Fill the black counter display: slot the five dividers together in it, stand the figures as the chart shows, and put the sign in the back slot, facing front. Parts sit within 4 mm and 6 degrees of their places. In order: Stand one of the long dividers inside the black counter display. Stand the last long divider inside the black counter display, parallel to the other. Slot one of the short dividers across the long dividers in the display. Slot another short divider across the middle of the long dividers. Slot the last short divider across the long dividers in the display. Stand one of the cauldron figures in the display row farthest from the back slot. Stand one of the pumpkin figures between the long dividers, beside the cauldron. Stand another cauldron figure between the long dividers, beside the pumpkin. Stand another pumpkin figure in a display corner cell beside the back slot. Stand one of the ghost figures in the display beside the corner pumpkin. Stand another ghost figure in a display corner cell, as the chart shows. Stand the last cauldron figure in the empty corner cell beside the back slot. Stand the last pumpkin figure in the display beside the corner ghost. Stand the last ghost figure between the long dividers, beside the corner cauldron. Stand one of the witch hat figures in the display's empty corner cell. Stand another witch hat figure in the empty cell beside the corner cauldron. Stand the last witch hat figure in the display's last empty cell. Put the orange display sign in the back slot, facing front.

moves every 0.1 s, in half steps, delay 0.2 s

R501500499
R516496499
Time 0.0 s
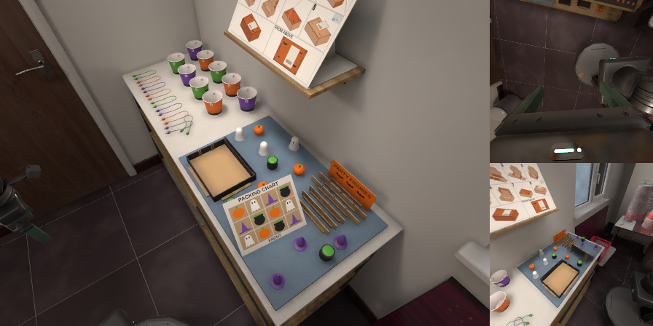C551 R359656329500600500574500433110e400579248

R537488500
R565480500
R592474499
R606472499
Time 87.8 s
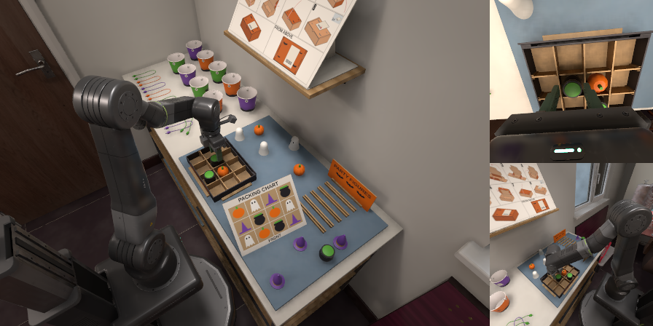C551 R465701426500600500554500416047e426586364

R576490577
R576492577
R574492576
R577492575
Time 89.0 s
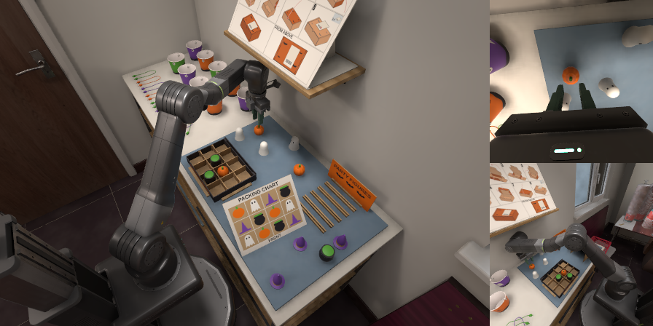C551 R507698469500600499554499416030e451614398

hold
hold
R499506497
R499516495
R499526495
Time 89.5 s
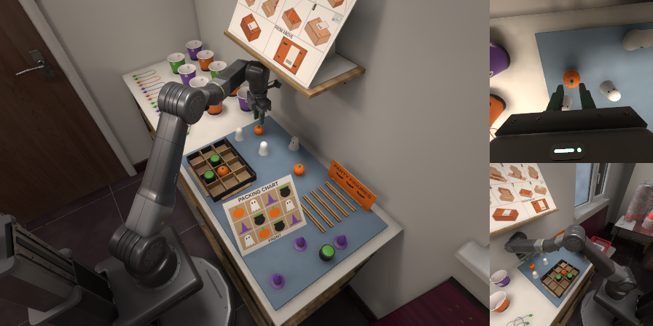C551 R508699470500600500554500416030e452616400

R500530496
R499526497
R499516497
hold
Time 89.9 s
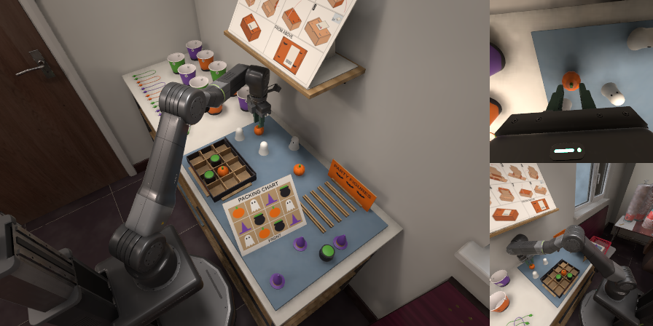C551 R508704470500600500554500416030e453617400

R499500497
R499498497502500501477
hold
hold
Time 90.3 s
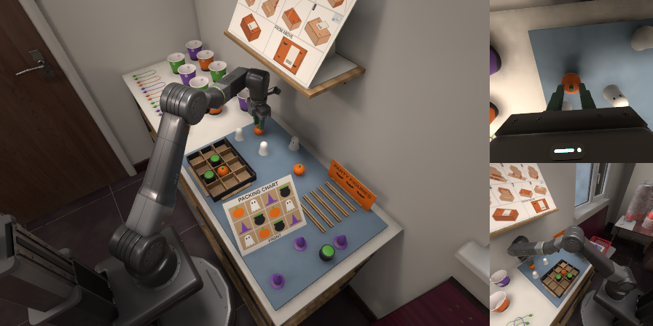C551 R508706470500600500554500416030e453618401

hold
hold
hold
hold
hold
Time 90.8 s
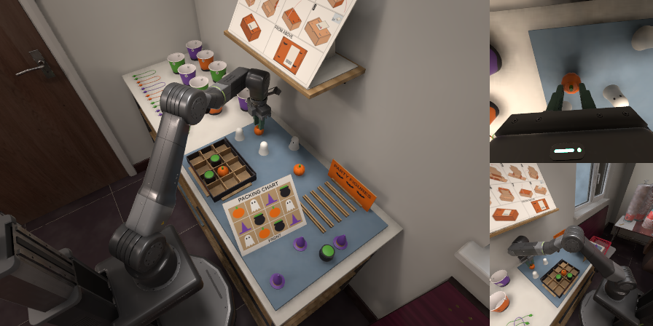C551 R508706470500600500554500416030e453618401

hold
hold
R499498497500500500497
hold
hold
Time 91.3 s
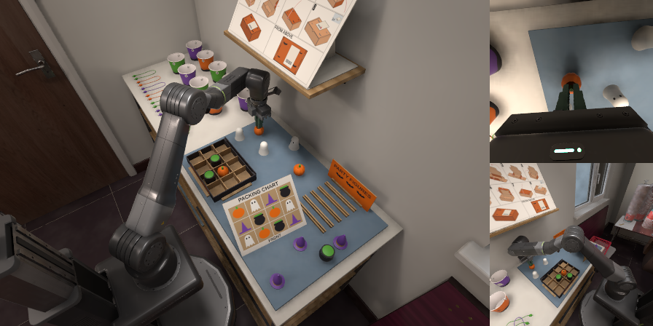C551 R508706470500600500554500416007e453618401

R496484500
R485468505
R458456517
R428456528
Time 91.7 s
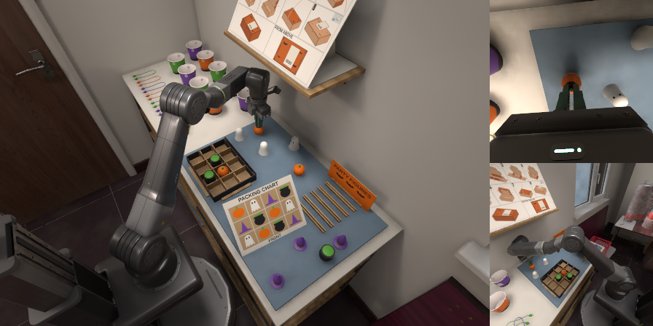C551 R507704470500600500554500416007e453617401

R407458532
R401466523
R407468501
R419472476
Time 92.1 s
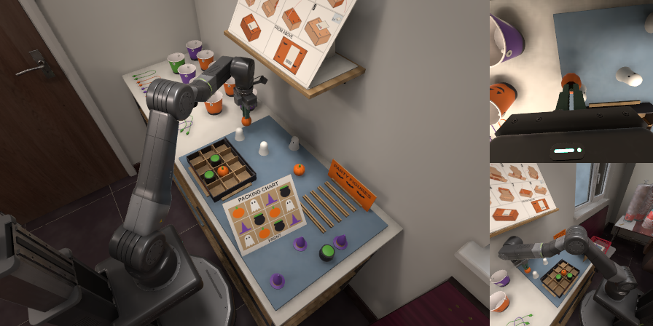C551 R491696476500600500554500416007e445613400

R437474442
R452476416
R465482398
R471490395
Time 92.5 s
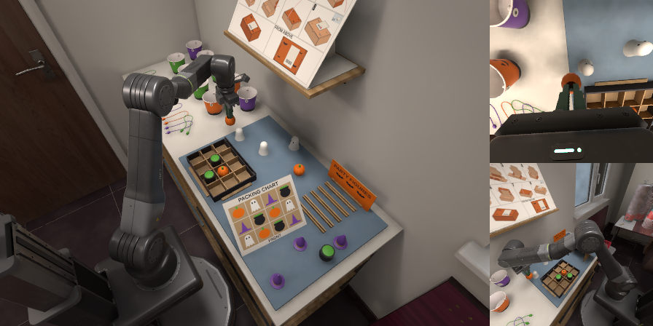C551 R475691469500600500554500416007e435604393

R472504405
R473516424
R481524454
R492524479
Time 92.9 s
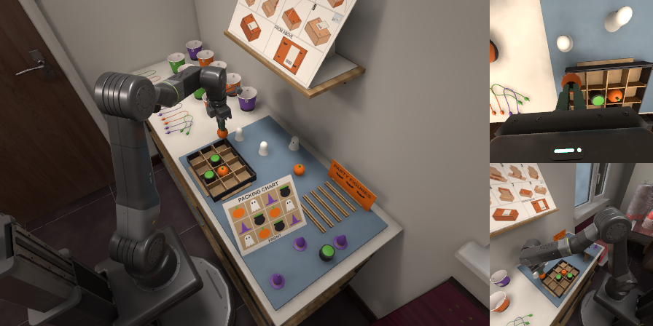C551 R469690448500600501554501416007e430592376

R498516492
hold
hold
hold
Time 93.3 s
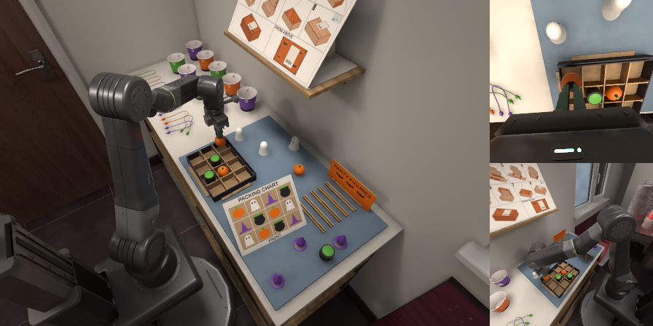C551 R467694444500600500554500416007e428590373

R501510498
R501526498
R501538498
R499542497
R498534499
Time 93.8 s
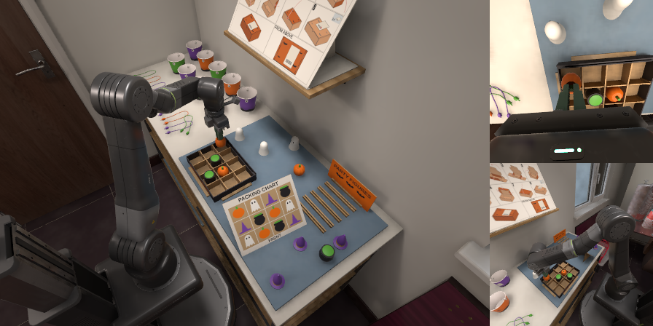C551 R467697444500600500554500416007e429591374

R499524497500500500511
R499512497
hold
hold
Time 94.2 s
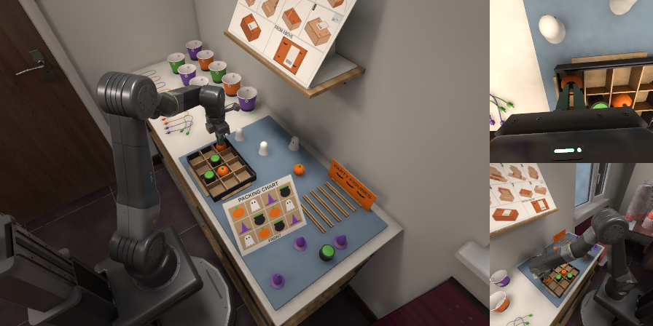C551 R467705444500600500554500416007e430593378

hold
hold
R501482498501504498500
R502466501501510498500
R512460512500522500500
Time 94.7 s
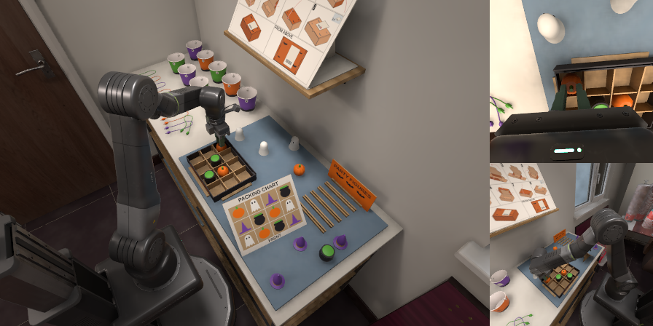C551 R467705444500600500554500416018e430593378

R525466521500534500532
R533480531500538500500
R535490535500538500500
R536494537500540500500
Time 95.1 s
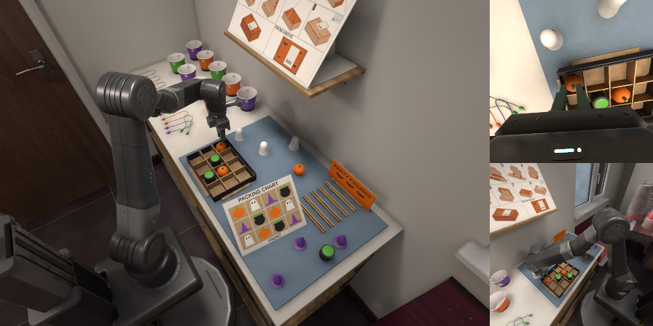C551 R470698447500600500540500408018e430592377

R536494537502540501500
R536494537502538501500
R536494537500538500500
R534500534500536500500
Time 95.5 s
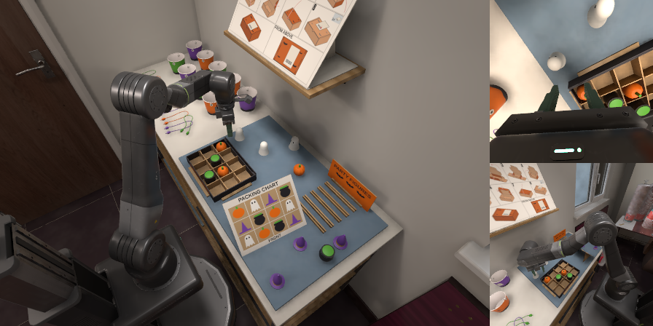C551 R477697455500600500512500401050e435597384

R529506529501532498500
R520508517501524498500
R508508507500514500500
R502506501500506500500
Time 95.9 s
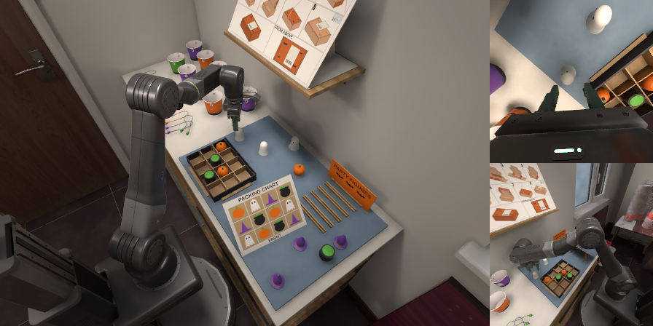C551 R485697463500600500485500401050e439603391

hold
hold
hold
R499508497
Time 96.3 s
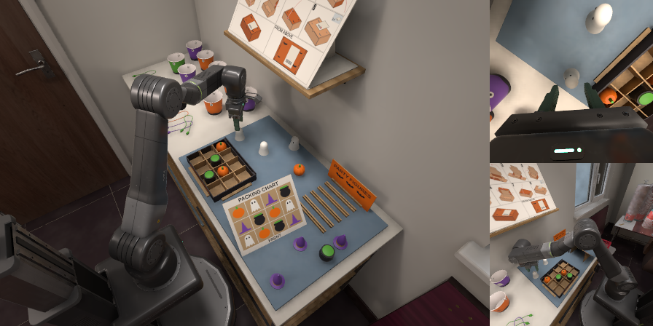C551 R486699465500600499478500402050e440604392

R499522497
R499534497
R501540498
R499534497
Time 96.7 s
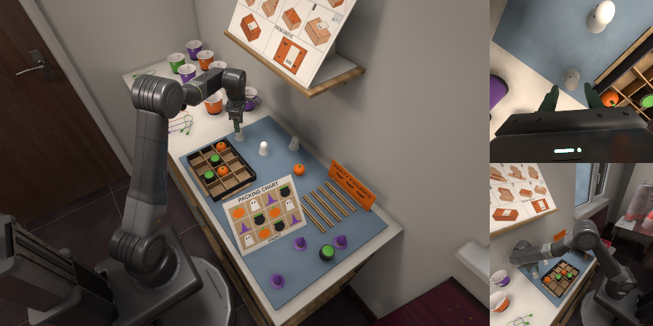C551 R486702464500600500478500402050e440605393

R499522497
R499508497
hold
hold
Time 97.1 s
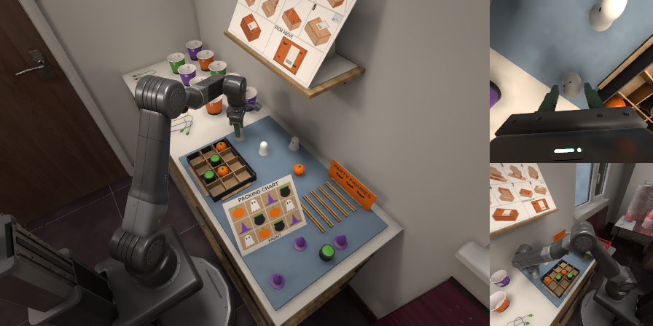C551 R486709464500600500478500402050e441607395

R499498497502500501478
hold
hold
hold
hold
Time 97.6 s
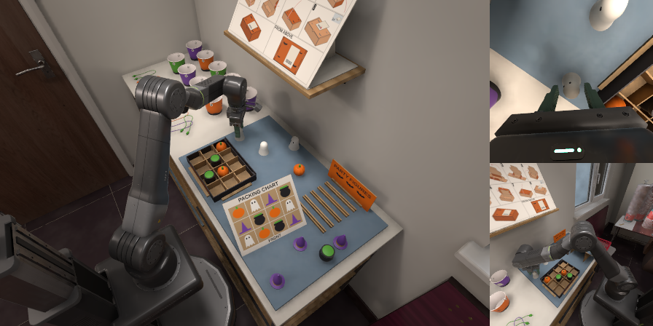C551 R486709464500600500479500402050e441607395

hold
hold
R499498497500500500495
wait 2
R498488499500494500500
R498476499500486500500
R499470502501476498500
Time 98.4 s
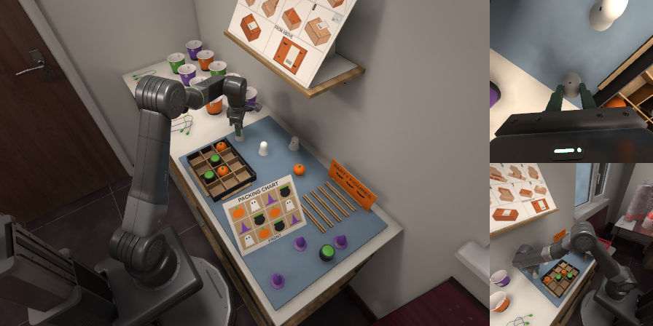C551 R486709464500600500479500402031e441607395

R498472503501466498500
R495474504500462500500
R493474505500460500500
R492474507500460500500
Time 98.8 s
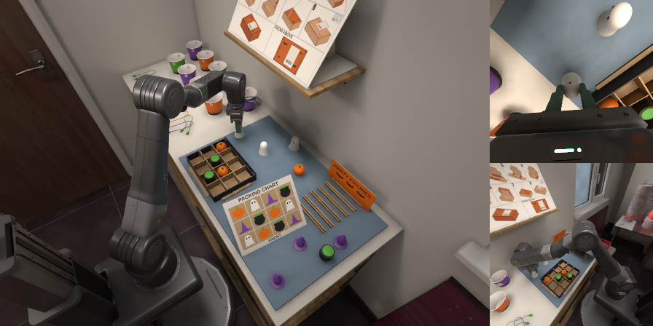C551 R486704465500600500496500400031e440606394

R490476506500462500500
R489476503500462500500
R488474500500462500500
R488474497500462500500
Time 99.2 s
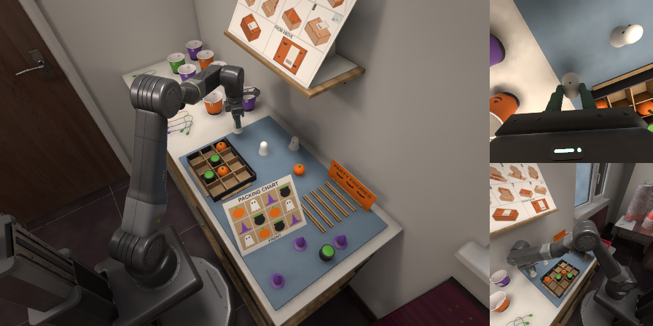C551 R484699467500600500525500403031e439605393

R487476495500462500500
R487478490500460500500
R487478486500460500500
R488480484500462500500
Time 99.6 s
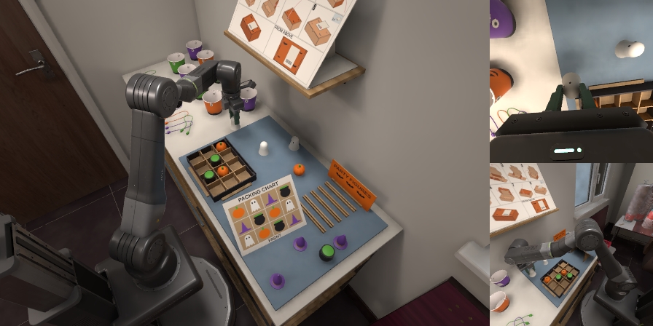C551 R481694467500600500551500414031e437603392

R488480481500462500500
R488482481500462500500
R489482480500462500500
R490486478500462500500
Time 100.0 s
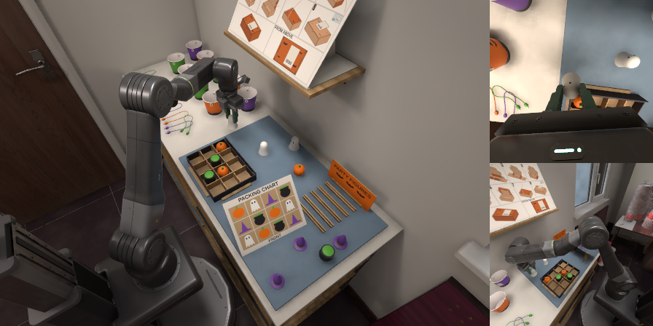C551 R479690464500600500574500433031e435600388

R491486476500462500500
R491486476500462500500
R491488476500460500500
R492488474500460500500
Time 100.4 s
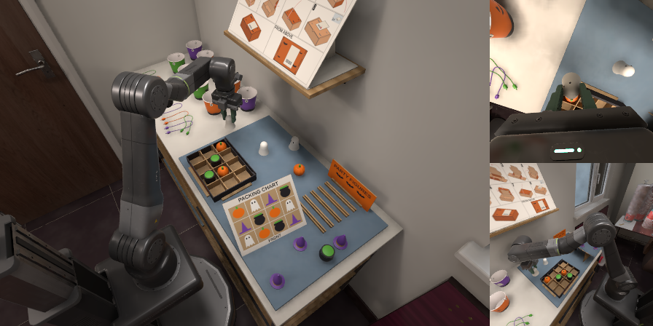C551 R477687460500600500590500457031e434597384

R493490473500462500500
R493490473500462500500
R493492473500462500500
R496494472500462500500
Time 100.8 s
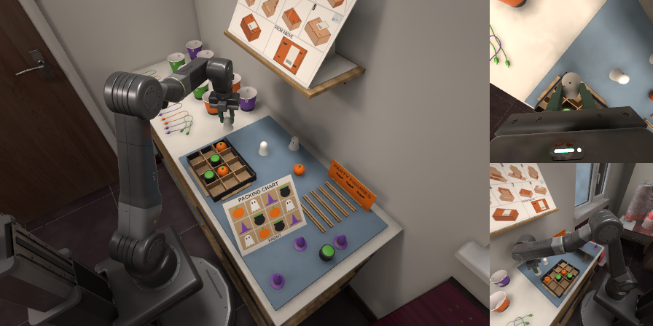C551 R475685455500600500599500485031e432594379

R496496472500462500500
R496498472500462500500
R497500473500460500500
R498502471500460500500
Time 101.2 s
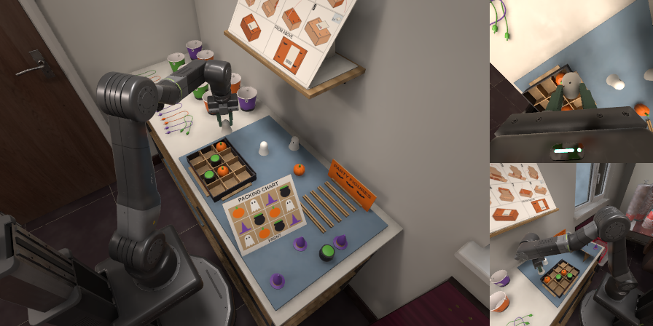C551 R474684450500600500599500514031e431591375

R498504471500462500500
R500504472500462500500
R500506472500462500500
R501510475500462500500
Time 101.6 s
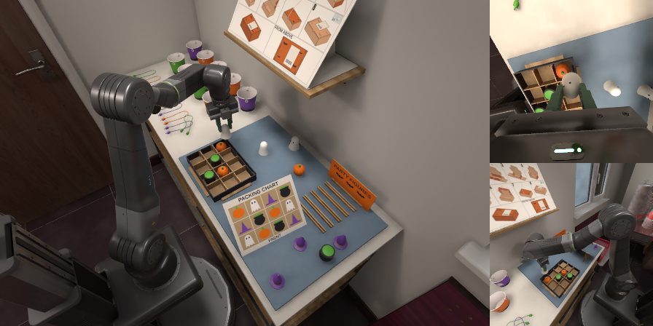C551 R473685444500600500591500542031e430589371

R501510475500462500500
R502510476500460500500
R502512476500460500500
R503516479501462498500
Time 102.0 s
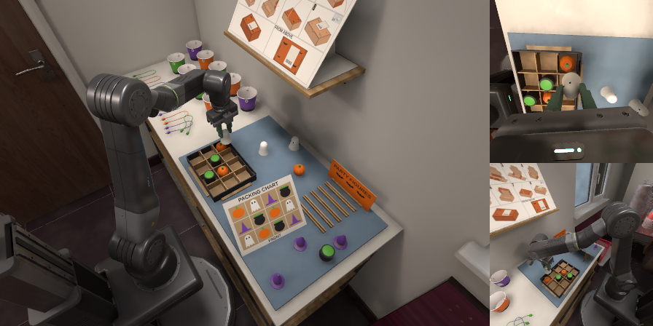C551 R474687439500600500575500566031e430588368

R502518480501462498500
R502518480500462500500
R503518483500462500500
R501518487500464500500
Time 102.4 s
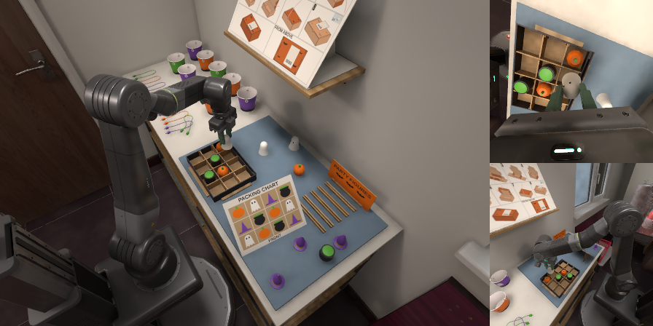C551 R474691435500600500552500585031e430587366

R501518491500468500500
R501516494500478500500
R500512496500486500500
hold
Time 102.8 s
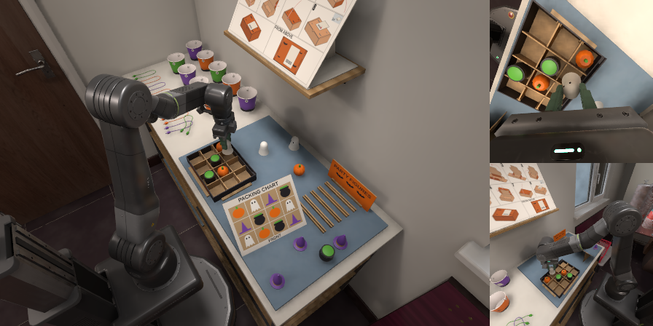C551 R475695432500600500528500596031e431588367

hold
hold
R499512497
R499526497
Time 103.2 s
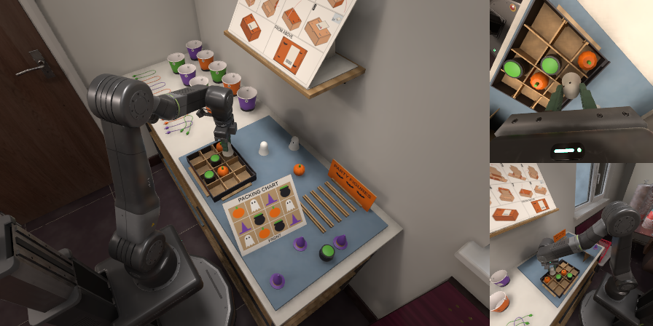C551 R475697432500600500522500598031e431588367

R501538498
R501540498
R499536497
R498526499500500500510
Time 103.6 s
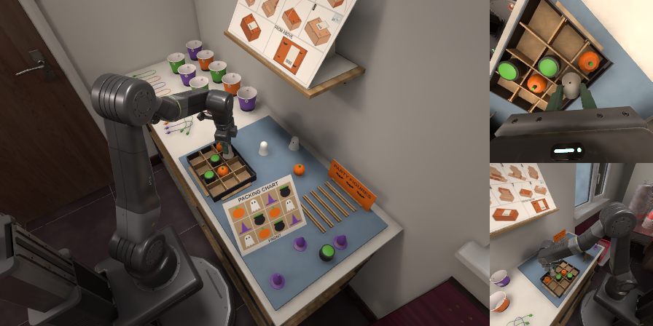C551 R475702432500600500522500598031e432589370

R498512499500500500506
hold
hold
hold
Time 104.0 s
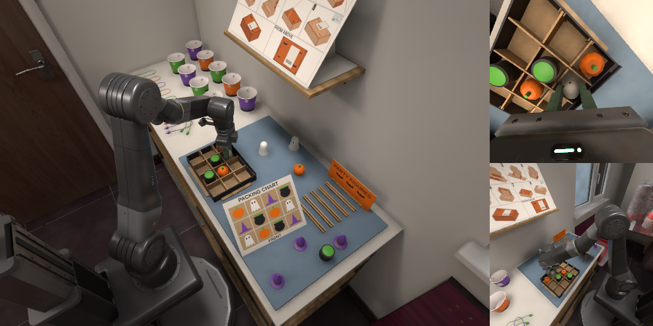C551 R475708432500600500522500598031e433591373

hold
hold
hold
R501482498
R501466498
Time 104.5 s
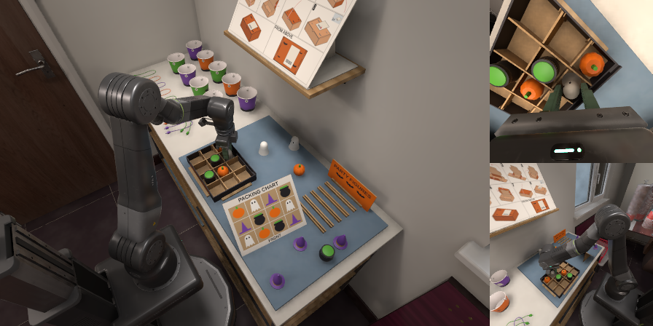C551 R475708432500600500522500598037e433591373

R504454498501494498500
R513454501500490500500
R537462508500482500500
R561476515500474500513
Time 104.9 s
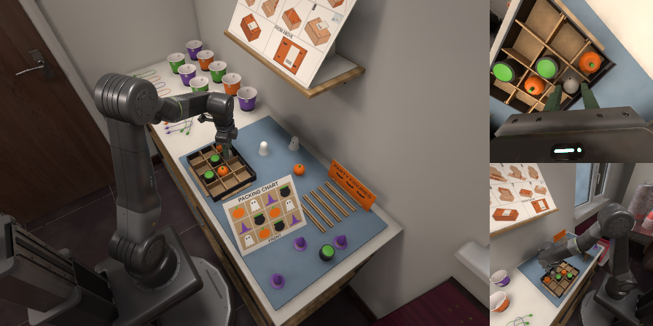C551 R475702432500600500520500598037e432589370

R578488520500470500500
R588494524500468500500
R591496523500466500500
R589498522500468500500
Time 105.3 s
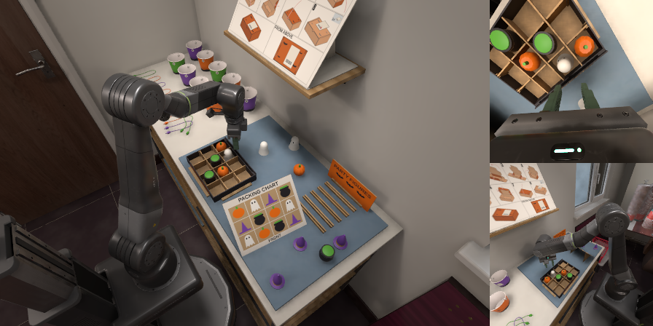C551 R487696435500600500503500600047e437591372

R579502519501472498500
R567506516501474498500
R543508509501482498500
R521512503500490500500
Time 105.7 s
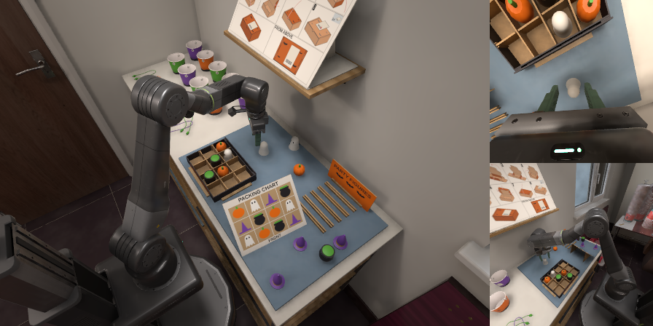C551 R506696440500600500479500598050e448598380

R506508501
hold
hold
hold
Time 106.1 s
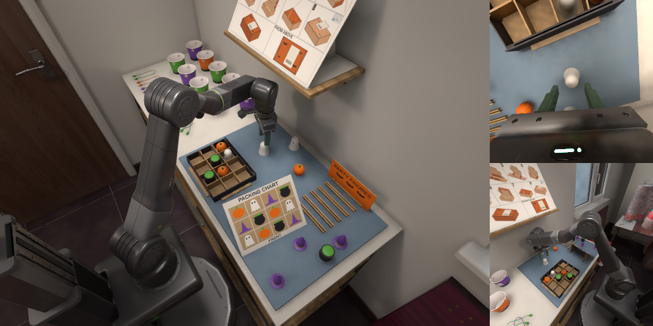C551 R512699442500600500470500595050e452602382

R498510496
R497522498
R498534499
R498540499
